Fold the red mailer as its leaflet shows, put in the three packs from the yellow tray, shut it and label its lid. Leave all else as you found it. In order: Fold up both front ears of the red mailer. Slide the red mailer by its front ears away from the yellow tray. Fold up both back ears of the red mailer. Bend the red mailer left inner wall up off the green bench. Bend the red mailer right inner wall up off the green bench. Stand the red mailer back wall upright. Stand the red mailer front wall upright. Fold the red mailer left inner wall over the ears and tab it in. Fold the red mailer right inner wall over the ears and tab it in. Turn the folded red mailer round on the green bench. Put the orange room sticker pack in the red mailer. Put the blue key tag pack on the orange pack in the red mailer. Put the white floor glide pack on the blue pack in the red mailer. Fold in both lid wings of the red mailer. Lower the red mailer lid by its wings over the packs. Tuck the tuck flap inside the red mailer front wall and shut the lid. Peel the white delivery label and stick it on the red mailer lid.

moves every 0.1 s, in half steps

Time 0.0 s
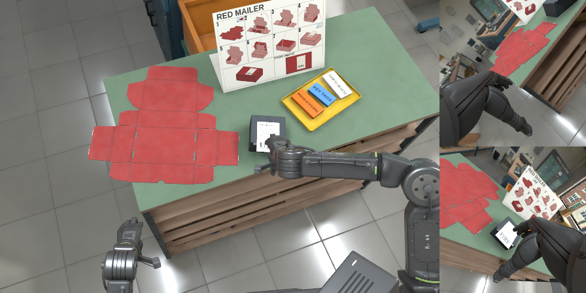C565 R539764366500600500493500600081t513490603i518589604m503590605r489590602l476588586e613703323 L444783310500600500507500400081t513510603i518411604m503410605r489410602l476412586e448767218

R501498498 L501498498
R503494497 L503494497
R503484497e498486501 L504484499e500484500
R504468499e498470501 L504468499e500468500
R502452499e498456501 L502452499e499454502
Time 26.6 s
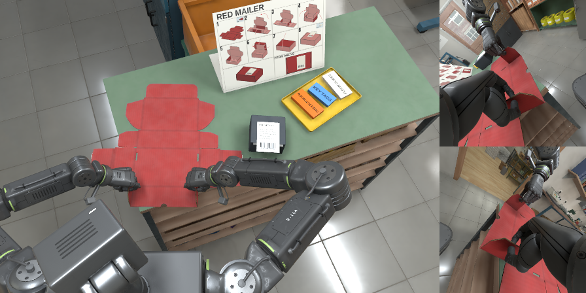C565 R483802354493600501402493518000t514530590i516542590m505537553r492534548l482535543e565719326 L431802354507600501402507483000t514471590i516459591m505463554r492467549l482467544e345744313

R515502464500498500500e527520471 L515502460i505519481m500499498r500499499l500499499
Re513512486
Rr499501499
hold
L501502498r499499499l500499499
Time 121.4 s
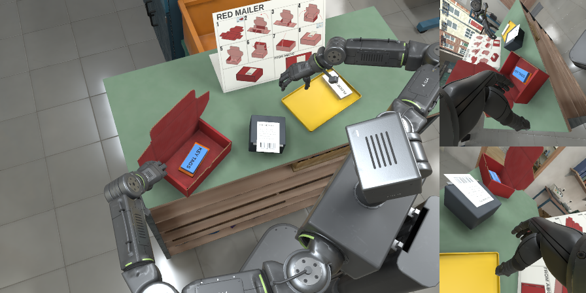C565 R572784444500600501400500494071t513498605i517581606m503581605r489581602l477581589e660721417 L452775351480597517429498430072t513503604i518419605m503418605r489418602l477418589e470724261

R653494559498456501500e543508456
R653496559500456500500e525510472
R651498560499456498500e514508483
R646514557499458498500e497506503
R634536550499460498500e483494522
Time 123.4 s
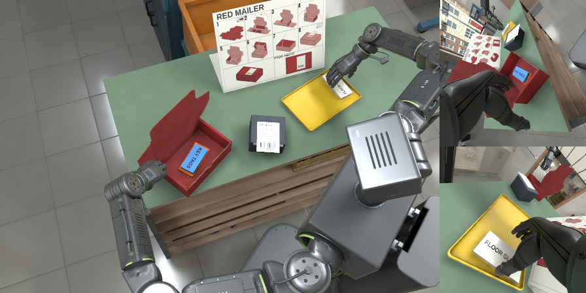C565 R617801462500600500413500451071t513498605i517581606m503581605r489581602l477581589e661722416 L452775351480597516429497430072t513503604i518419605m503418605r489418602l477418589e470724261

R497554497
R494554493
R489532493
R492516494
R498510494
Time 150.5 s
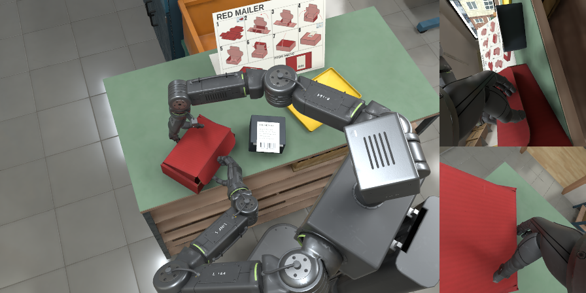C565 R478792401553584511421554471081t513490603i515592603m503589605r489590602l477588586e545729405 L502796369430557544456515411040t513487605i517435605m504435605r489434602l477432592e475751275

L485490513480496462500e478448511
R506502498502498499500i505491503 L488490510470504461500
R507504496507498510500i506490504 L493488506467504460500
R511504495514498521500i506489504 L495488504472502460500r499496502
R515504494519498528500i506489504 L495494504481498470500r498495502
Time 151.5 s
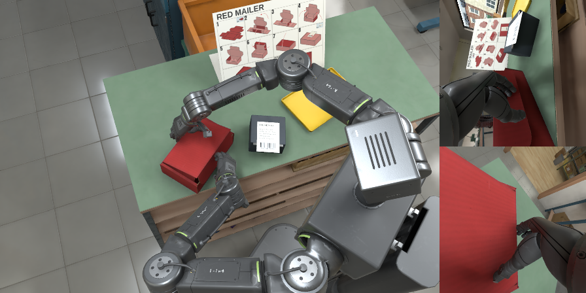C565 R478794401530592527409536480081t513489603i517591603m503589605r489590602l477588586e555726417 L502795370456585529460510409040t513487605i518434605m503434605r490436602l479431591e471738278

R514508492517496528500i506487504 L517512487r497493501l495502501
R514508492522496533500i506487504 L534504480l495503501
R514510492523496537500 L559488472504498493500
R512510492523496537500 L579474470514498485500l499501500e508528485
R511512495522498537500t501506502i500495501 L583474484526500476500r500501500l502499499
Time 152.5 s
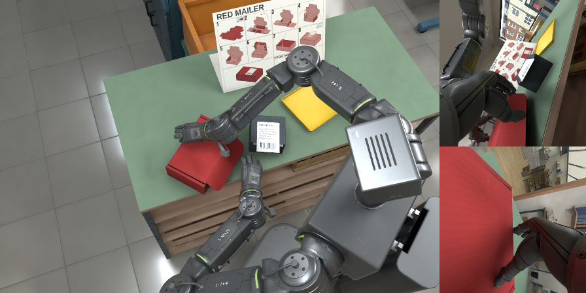C565 R480794400496587549402505483081t511487602i520581607m503589605r489590602l477588586e564729423 L527792368482581556471550419040t513487605i518434605m503434605r489433602l477432591e480759267

R520438532470476477500t505510503i499507498 L558500520547500461500
R537452539468464482500t501503501i498508498 L560498520547500461500
R550470548466456489500t498496499 L562498519547500461500
R553480553464454492500t497493498 L558500518544500464500e644598459
R552484556465452494500 L541506511528500475500e613566473
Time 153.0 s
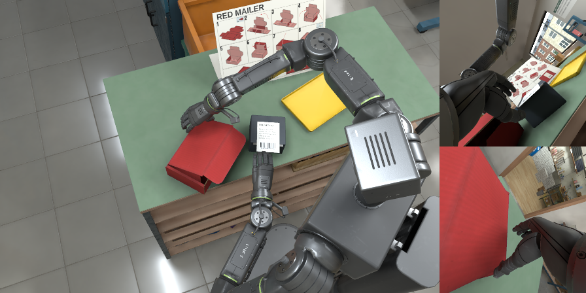C565 R488786409499596526411512456081t514493604i518588604m503589605r489590602l477588586e576720431 L540790374504558581492581443040t513487605i518434605m503434605r489434602l477432591e503781258

R549486554465452494500 Le563534488
R549488554467452493500
R548490548467454493500
R534492532475468495500
R519494513
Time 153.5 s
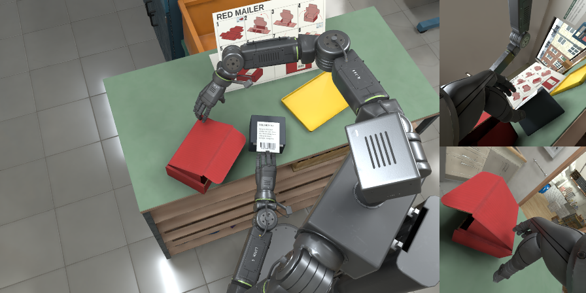C565 R498783419499600501432501427081t513490603i518589604m503589605r489590602l477588586e585727433 L542791375507553584496585447040t513487605i518434605m503434605r489434602l477432591e511785256

hold
hold
hold
hold
hold
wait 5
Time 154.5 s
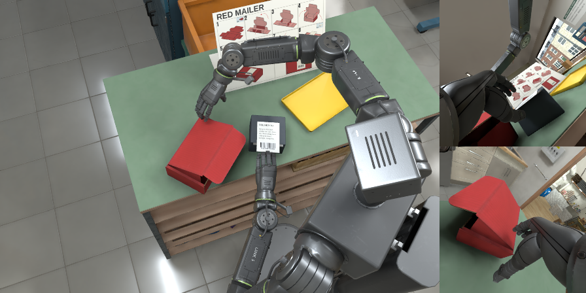C565 R498783420500600500433500426081t513490603i518589604m503589605r489590602l477588586e585727433 L542791375507553584496585447040t513487605i518434605m503434605r489434602l477432591e511785256

hold
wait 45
R485498486506510492500 L489494493487500514500
R470500476514520483500 L477490486474502531500
R459500466518526478500 L467492479462502540500
R454500464518528478500 L464494475459504544500
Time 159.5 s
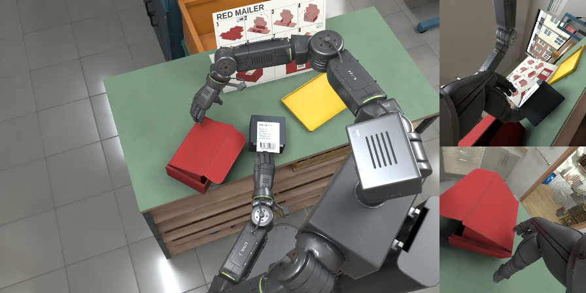C565 R493784416511599507425512435081t513490603i518589604m503589605r489590602l477588586e579724431 L538790373497566575482574435040t513487605i518434605m503434605r489434602l477432591e498778260

R456498463518528478500 L465496475457504544500
R458498464518528478500e424468460 L467494474457504544500e413408553
R459498466520528477500 L470494476457502544500e427414555
R456498465520528477500 L468492476459502544500e442418557
R456502465518528476500 L468494478459504544500
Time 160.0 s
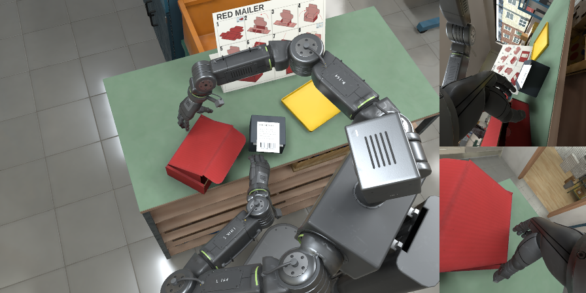C565 R484784409531594516418535455081t513490603i518589604m503589605r489590602l477588586e562718423 L529790367473581552461540417040t513487605i518434605m503434605r489434602l477432591e479759271

R459506466516528476500 L467494479459504544500
R471526471512522478500 L461496482459502545500
R484542475508516479500 L455500488463502544500
R501548481501508481500 L453504503475500535500
R509540487498504486500 L456510513488500522500
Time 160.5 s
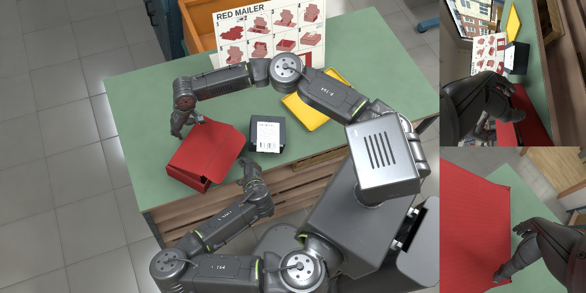C565 R479791403549586516420552469081t513490603i518589604m503589605r489590602l477588586e548721409 L518790364448579531453504412040t513487605i518434605m503434605r489434602l477432591e473746282

R510524493 L473508514
hold
R506502498
L502498499
hold
hold
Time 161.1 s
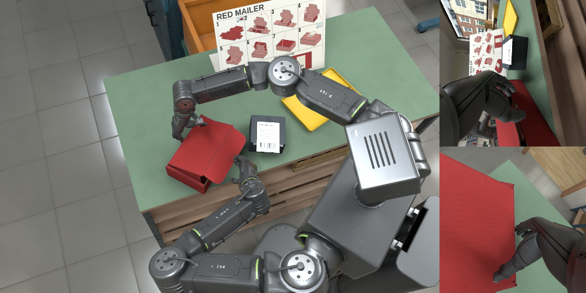C565 R480793403551585515421553469081t513490603i518589604m503589605r489590602l477588586e547723408 L515791365446578531453502412040t513487605i518434605m503434605r489434602l477432591e473745282

hold
hold
L504498501
hold
Ri499500500
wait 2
L502500499501500502500
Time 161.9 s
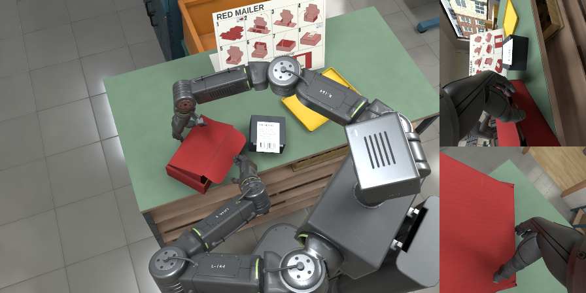C565 R480793403551585515421553469081t513489603i517589604m503589605r489590602l477588586e547723408 L516790365446578531453502412040t513487605i518434605m503434605r489434602l477432591e473745282

R504498499497500497500i501500500 L497500505504500505500e500496506
R502498499496500495500 L492500509508498512500
R502498499496498495500 L487508512514498525500
R501498498496498495500 L483520511521498536500
R504498499496498493500 L477526513527496542500
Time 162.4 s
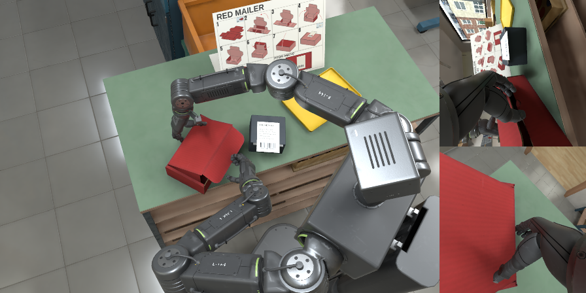C565 R480793403554583514423555467081t513489603i517590604m503589605r489590602l477588586e546724406 L512792368434565537453503412040t513487605i518434605m504435605r489434602l477432591e474748284

R504498499 L475526516533494542500
Ri501498501 L472522517535492535500
R504498499499500498500 L472520517533492526500e527552477
Ri502497501 L472510517524492510500e519536480
L474502516513492494500m500499500r501500501
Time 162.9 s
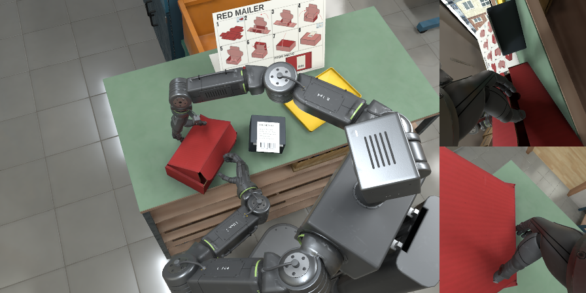C565 R480793403556582513424556467081t513489603i517591603m503589605r489590602l477588586e545725405 L506796372421541545457514411040t513487605i518434605m504435605r489434602l477432591e480759280

Ri502496501 L479494513501492475500
Ri502496502 L484488509491494463500
L493490506490496467500m499499500
Ri503495502 L499492502
Ri503494502 Lr499500500
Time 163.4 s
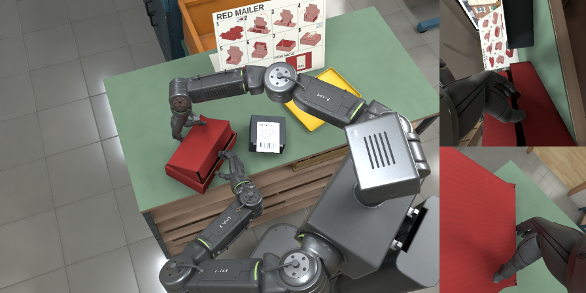C565 R480792403556582513424556467081t513489603i517591603m503589605r489590602l477588586e545725405 L504795373428557540463519409041t513487605i518434605m503434605r491434602l477432591e478757279

Ri503494502 L500498500m500501500
Ri503494502 Lr498499500
Lr498499501
Ri502494502
hold
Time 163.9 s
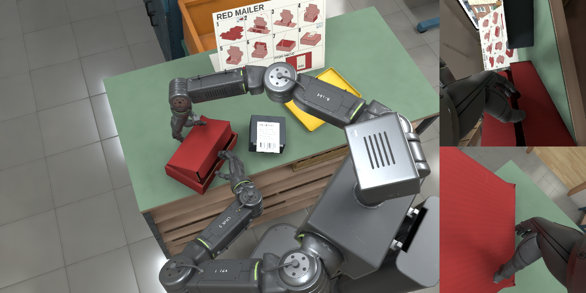C565 R480793403556582513424556467081t513489603i518589604m503589605r489590602l477588586e545725405 L503795373428557540463519409040t513487605i518434605m503435605r489435602l477432591e478757279

Lr499498500
Ri502494502
Ri502493502
Ri502492502
Lr500498501
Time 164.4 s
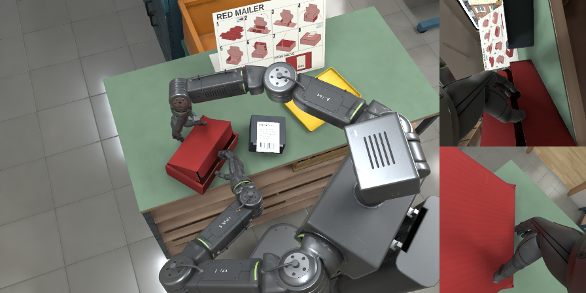C565 R480793403556582513424556467081t513489603i518587605m503589605r489590602l477588586e545725405 L503795373428557540463519409040t513487605i518434605m503435605r489434602l477432591e478757279

Ri502493502 Lr500498501
R503498497i502493501 Lr500498501
Ri502493502
hold
Ri501493502 Lr500498500
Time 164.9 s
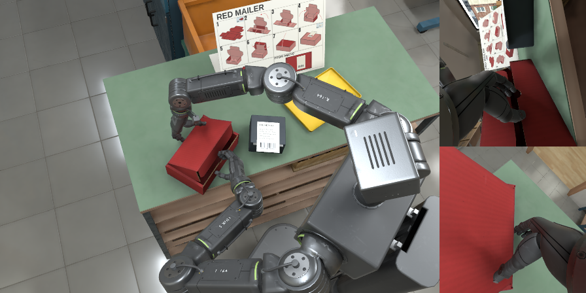C565 R480793403556582513424557467081t513489603i518585605m503589605r489590602l477588586e545726404 L503795373428557540463519409040t513487605i518434605m503435605r489434602l477432591e478757279

R508498498504500507500
R511500495513504521500
R515500494518504532500e542462558
R514500492519502536500e543456552 L504500499
R514502492518500534500
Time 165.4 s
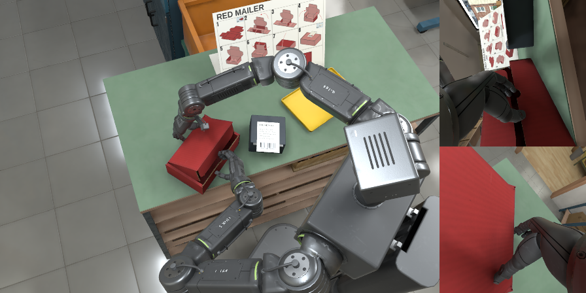C565 R481793402541589522415545474081t511488603i518580607m503589605r489590602l477588586e551720413 L504795373428557540463519409040t513487605i518434605m503435605r490433602l477432591e478757279

R512502492516500533500i501498500 L504500499r499500500
R510504493511500524500t503502501 L502502499
R507504496i501501499
Rt505504502i501502500
R504504499499498504500t507504502i501501500
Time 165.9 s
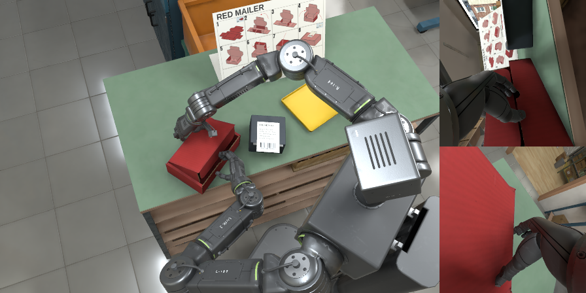C565 R481793402530591528410536477081t508487602i518581606m503589605r489590602l477588586e555715416 L504795373429557540463519409040t513487605i518434605m503435605r490434602l477432591e479757279

Rt508505502
Ri500500499
Rt509506502i500501499 Lr499498501
Rt509507503i499501500
R509504503498506501500i499499501 L498498499497506497500
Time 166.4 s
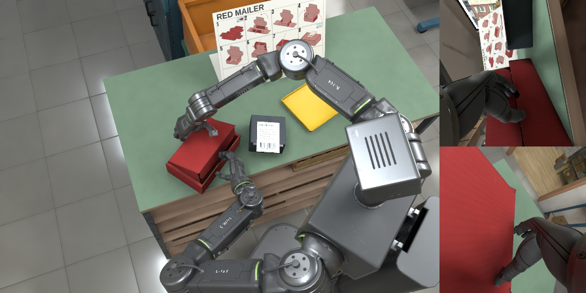C565 R481793402529591528410536476081t510487602i518582606m503589605r489590602l477588586e555715417 L504796373429557540463519409040t513487605i518435605m503435605r490435602l477432591e479757279

R517504508498514499500t510508503i499503500 L494502493493516492500
R519504507501516502500i500506499 L495502491492518486500
R517504501505510509500t509507502i501506498 L500502492490512482500
R514506498508504512500i501505498 L505500496489506483500r498496501
R513506496508502514500 L508500498489502484500e490478507
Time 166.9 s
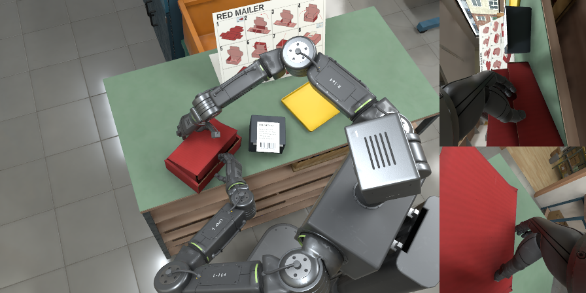C565 R484793403528592529407534483081t512492604i517589604m503589605r489590602l477588586e557714418 L504797371439567542457517411040t513487605i518434605m503435605r489435602l477432591e476752275

R509506495506502513500t509504501i501503499 L506500498492500488500e492482509
R507506496503500510500t509502501
Rt510502501 L502498501l499500501
R506506498t511501501i501499500 Lr499497500
Ri501497500 Ll498499501
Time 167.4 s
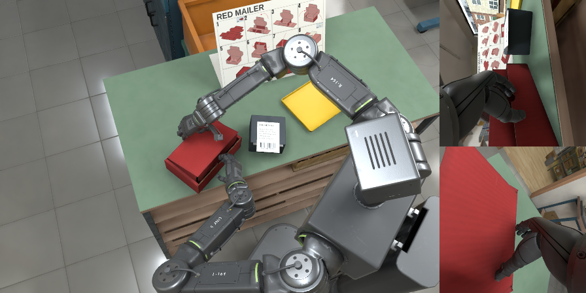C565 R484794403524592531406530484081t511492604i518590603m503589605r489590602l477588586e558713419 L504797371441570541458516411040t513487605i518434605m503435605r489434603l478433592e475750276

Rt511500500i500496501 Lr500497499
Rt511500500i500495502 L505498496501504496500
Rt511500500i500492503 L514500490502508493500l496498499
R508506500504508507500t511500500 L522512491502510493500
R513506502508518514500i501493502 L528526502l497498499
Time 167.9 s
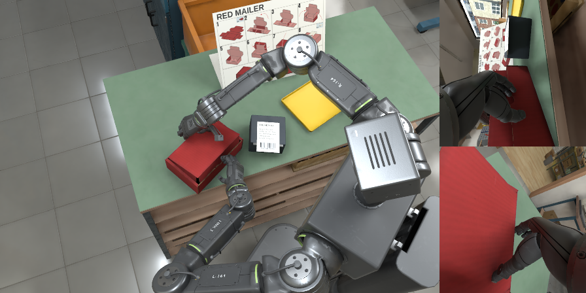C565 R484794403524592531406530485081t515489603i517584605m503589605r489590602l477588586e558713419 L506798370445571543455518413040t513487605i518434605m503435605r489433602l476432592e475751274

R514506504514518521500 L527534515502504499500
R513508502518512526500t506503501i500502500e506498505 L524534524503500503500r500501501
R510510499521506527500t505502500i500507498e506502505 L517528522503500503500r501501501
R509512495521502527500t505501500i500508498e503510503 L509518516l501501500
R509512495521500527500t505501500e506518507 Lr500498501
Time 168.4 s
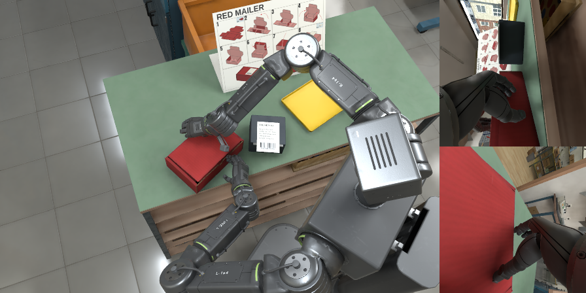C565 R486795403510590543401513496081t513489603i518586605m503589605r489590602l477588586e559712420 L511804373445569546453520414040t513487605i518434605m503435605r490437601l476432591e478757277

R509512495519500528500t508502501e506524507 Lr500497501l501501500
R510512497515500523500 Lr500496502
R508512500509500516500 Lr500495502
R506486507496498501500t509502500 L520488496495500489500
R508454514481494485500 L549472483488500472500r499494501
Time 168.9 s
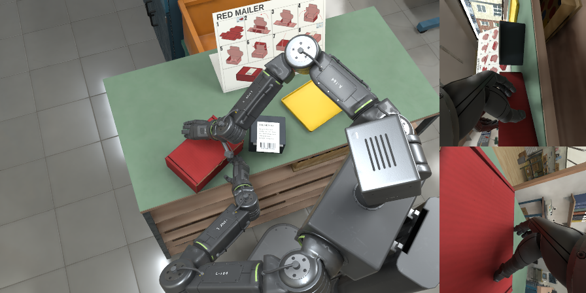C565 R486794403502587549400504496081t516491604i518589604m503589605r489590602l477588586e560714421 L512804373447572545454520413040t513487605i518434605m503435605r490433603l477432591e478757278

R518438524471482479500 L570460481494502458500r499497500e494486500
R536444531466470483500t498499500 L573460485509502452500r500501499
R553464537464458490500t494498500e594476551 L565470493525502451500
R559478543463454494500t493498500e603502553 L556476500534500452500r500502499
R558484548463452496500e600528548 L552480506539500455500
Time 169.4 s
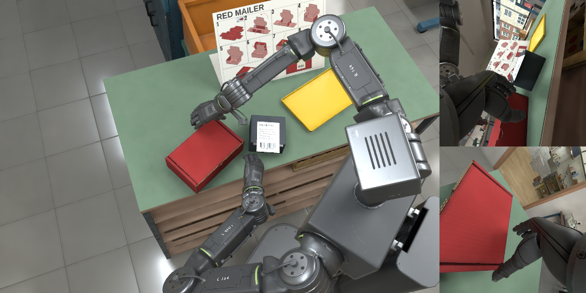C565 R495785410503597526406512468081t514490603i518589604m503589605r489590602l477588586e576706429 L528797371476580555465545418040t513487605i518434605m503435605r490433602l477432591e480761273

R556486548464452498500e595546541 L548482507541500456500
R556488548464452498500 L546484507543500456500
R560488547464452498500 L546484507543500456500
R548490536470462498500 L548484507543500456500
L548484507542498458500e645590447
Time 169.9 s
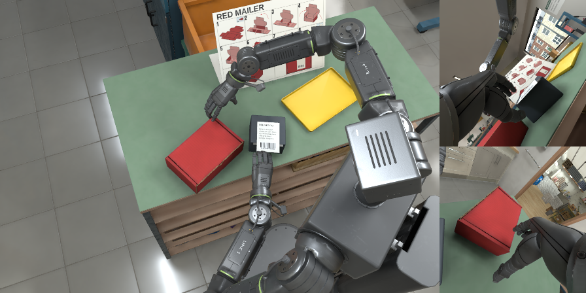C565 R507783419500600501422501437081t513489603i518589604m503589605r489590602l477588586e594717436 L539792375501562578486578438040t513487605i518434605m503435605r489434602l477432591e498777261

L536492502532498468500e633572456
L520500498e588542474
R501500498500500500500 Le540518488
hold
hold
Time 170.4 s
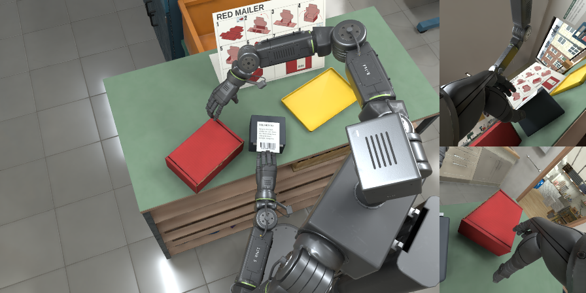C565 R507783419500600500423500436081t513489603i518589604m503589605r489590602l477588586e595719436 L542791375506553584496585447040t513487605i518434605m503435605r489434602l477432591e515787255

Ri500499500m500499500r500499500 L502500499502500499500t500499500i500501500m500501500l500502500
Rt499506501i500494501m500493500r500494500l500496502 L501512512504500499500t500494500i500505500m500505500r500505500l500507500e526512509
Rt499511501i500489501m500488500r500488500l500491505 L502522529506500500500e534520523
Rt500512501i500486500m500487500r500489500 L503524539t500494499i500505500m500505500r500505500l500506500e523518537
Rt500513500i500488500m500487500r500489500l500494503 L506518540504500499500t500494499i500505500m500505500r500505500l500505500e508512541
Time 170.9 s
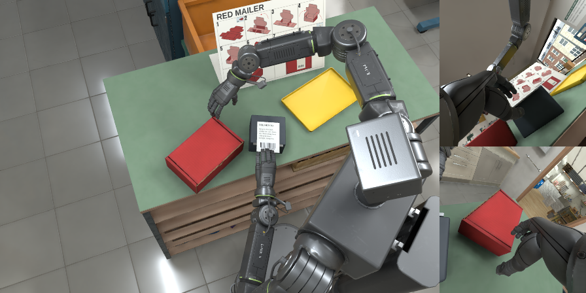C565 R508783419500600500423500436063t513501605i518575605m503577605r489579602l477580590e595719436 L543795380507551586496586450028t513481605i518439605m503440605r489439602l477440591e520789258

Rt500512500i500488500m500488500r500489500l500492502 L504508534502500499500i500505500m500505500r500505500l500505500
Rt500511500i500494500m500495500r500489500l500490502 L502502529i500505500m500505500r500505500l500505500
Rt500505500i500495500m500495500r500496500 L503500524t500497500i500505500m500505500r500505500l500505500
Rt500501500i500499500m500499500r500496500l500495500 L504500520i500505500m500505500r500505500l500505500
Rt500504500i500497500m500498500 L502500514t500497500i500505500m500505500r500505500l500504500
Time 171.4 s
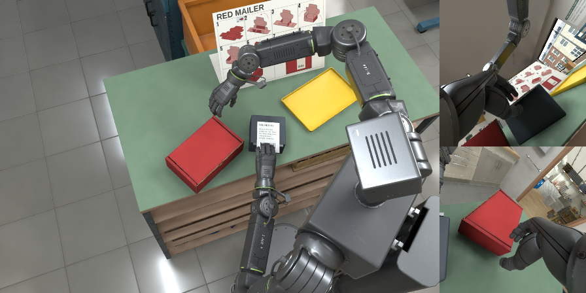C565 R507783419500600500423500436043t513511605i518567605m503568605r489568602l477569592e595719436 L544795387507550586496587450016t513476604i518447605m503448605r489446602l477448591e521791265

Rt500501500i500499500m500498500 Lt500497500i500505500m500505500r500505500l500504500
Rt500504500i500497500 Lt500496500i500505500m500505500r500505500l500504500
Rt500499500i499500500 Li500506500m500505500r500505500l500504500
Rt500499500 Lt500496500i500506500m500506500r500505500l500504500
Rt500499500i500501500 Lt500496501i500506500m500502500r500505500l500504500
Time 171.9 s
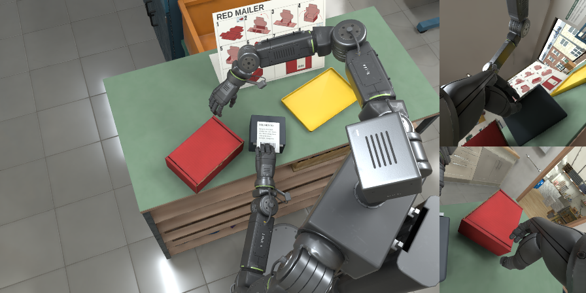C565 R507783419500600500423500436040t513513605i517565605m504566605r489566602l477568592e595719436 L543795388507550586496587450005t513471604i518454606m503454606r489454602l477453591e522791266

Lt500496500i500501499m500500499r500505500
Lt500495500l500502500
Lt499494500r500501500
Lt500496499i499506499m501503500r500502499l500504500
Lt501490496i499509498m501505499r501504498
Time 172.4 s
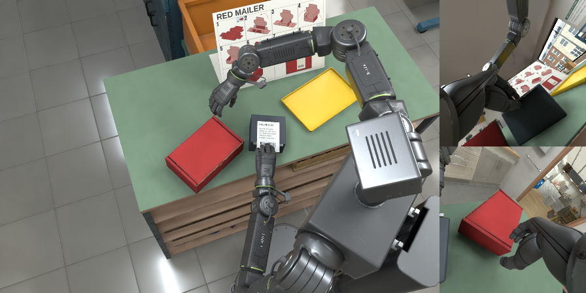C565 R507783419500600500423500436040t513513605i518565605m504566605r489566602l477568592e595719436 L543795387507550586496587450001t513468605i518454606m503453606r489456603l477457592e522791266

Lt502484492i499513495m501507497r501505498
Lt502483492
R499498498
R499498496 Lt501485494
hold
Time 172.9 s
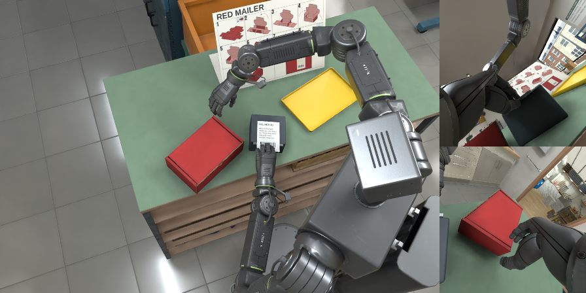C565 R507783420500600500423500436040t513513605i518565605m504566605r489566602l477568592e594719436 L543795388507550587496587451000t513466604i518456606m504454606r489456603l477459591e521791266

hold
hold
L499492498e512504499
L499482498e520506498
L500466500e507504502
L501450502
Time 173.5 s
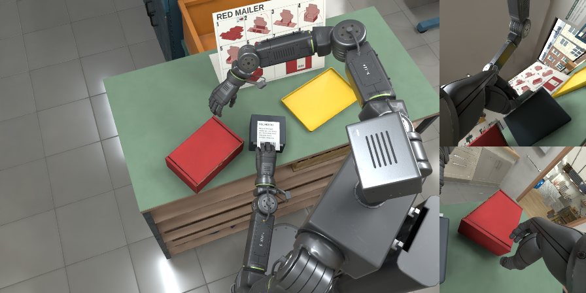C565 R507783420500600500423500436040t513513605i518565605m504566605r489566602l477568592e594719436 L543792388507550586496587450000t513465604i518456605m504456605r489457602l477459591e523792266

L499416504502500499500r501504498
L494392502500496500500
L479394492500480500500t502488495r500501500
L463412482498462501500e463480522
L450442473500448500500e509504503
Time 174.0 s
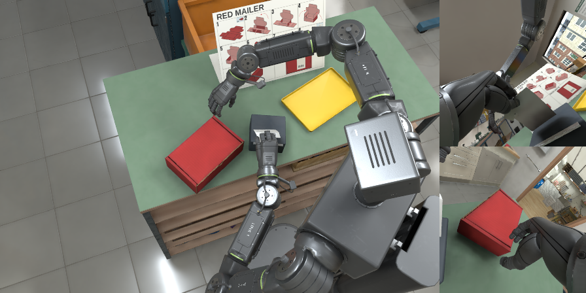C565 R507783420500600500423500436040t513513605i518565605m504566605r489566602l477568592e594719436 L539772388497550587501587450000t513464603i518456605m504456605r490461601l477459591e506785273

L443466469500442500500e536518496
L438486468500440500500e554528492
L435492469502438499500e560530497
L430496475502438499500e559526508
L423500481502438499500e551522518
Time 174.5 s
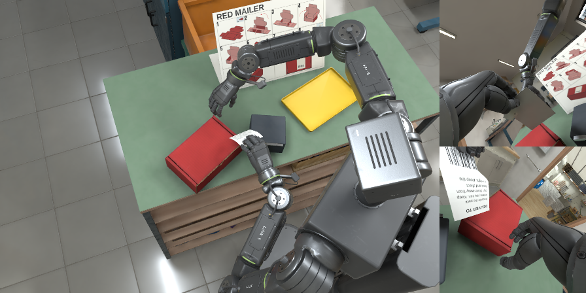C565 R507783419500600500423500436040t513513605i518565605m504566605r489566602l477568592e594719436 L526768382464550578521586454000t513464603i518456605m504456605r490461601l477459591e515790273

L410508498500444500500e533512528
L395518519500454500500e511504538
L390524539500470500500m500506497e487494541
L400526548
L432518537
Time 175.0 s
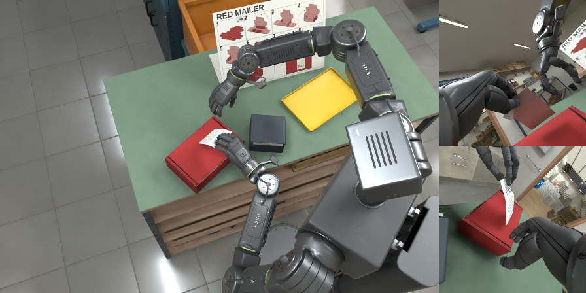C565 R507783420500600500423500436040t513513605i518565605m504566605r489566602l477568592e594719436 L502772386439551561535586464000t513464603i518456605m504456605r490461601l477459591e516790280

hold
L492502502
hold
hold
hold
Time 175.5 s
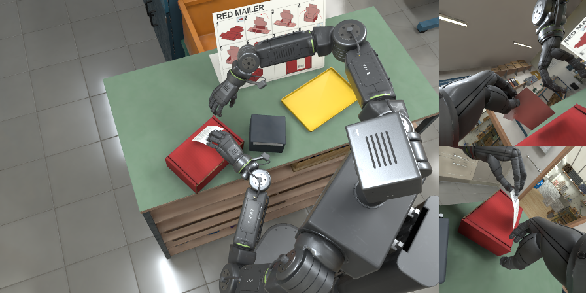C565 R507783419500600500423500436040t513513605i518565605m504566605r489566602l477568592e595719436 L498773389439550561536586464000t513464603i518456605m504456605r490461601l477459591e515789281

hold
L499500496
L499500496
hold
hold
